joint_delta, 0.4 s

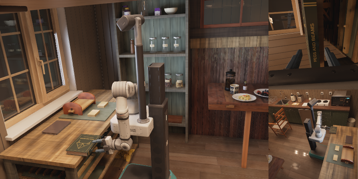R joints -103 65 125 98 -78 99, 199 359 21, 98 6 -18, -18 -1 -98, 60. Torso joints 487. Base. Camera -544 1522 839, 34 -89 -31, -94 -33 -7

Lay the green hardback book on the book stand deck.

R549555476462419530500 B500500500
